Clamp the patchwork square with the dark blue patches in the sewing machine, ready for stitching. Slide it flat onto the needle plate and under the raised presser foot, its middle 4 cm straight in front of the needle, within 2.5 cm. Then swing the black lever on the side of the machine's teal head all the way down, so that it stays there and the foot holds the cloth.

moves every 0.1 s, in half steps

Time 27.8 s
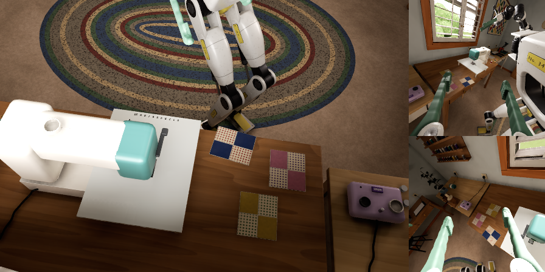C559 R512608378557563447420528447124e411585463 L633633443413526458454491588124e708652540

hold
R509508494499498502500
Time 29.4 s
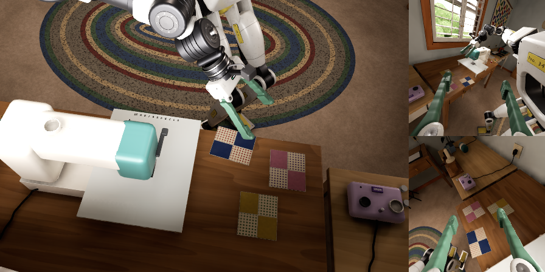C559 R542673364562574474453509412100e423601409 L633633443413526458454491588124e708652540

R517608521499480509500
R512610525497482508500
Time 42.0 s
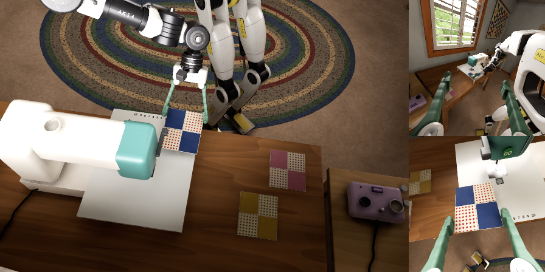C559 R492716394489585448401497515118e421619419 L633606443413526458454491588124e704615546

R488498497498500499500e503472478
R488500497e504472479
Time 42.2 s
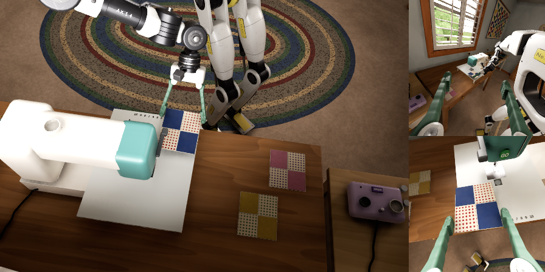C559 R491715393490584447401497515118e422615416 L633605444413526458454491588124e704615546

R486502500e502472482
R484502502e504474483
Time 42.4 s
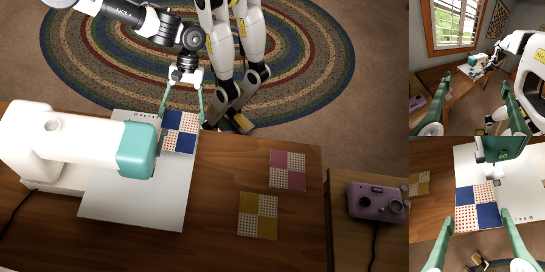C559 R489715393490584447401498515118e422612414 L633605443413526458454491588124e704615546

R488504504e506480483
R487502501501500498500e508490484 Le498502499
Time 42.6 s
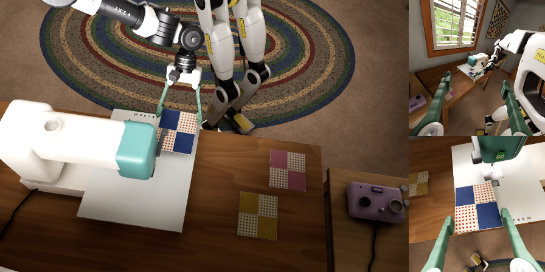C559 R488716393490584447401498515118e423610412 L633605443413526458454491588124e704615546

R482500498500500500500e506480487
R476500496e509506489 Le499502497
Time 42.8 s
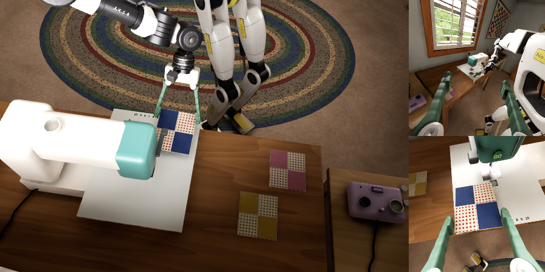C559 R486716393490584447401498516118e423608411 L633606443413526458454491588124e704615546

R473502494496498499500e510522495
R469502492e513520499
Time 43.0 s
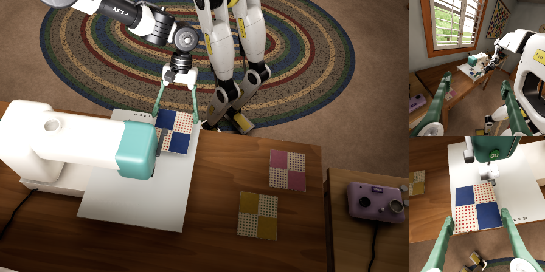C559 R485716393490585448401498515118e423609411 L633606443413526458454491588124e704615546

R459504485493498500500
R457508486492498502500
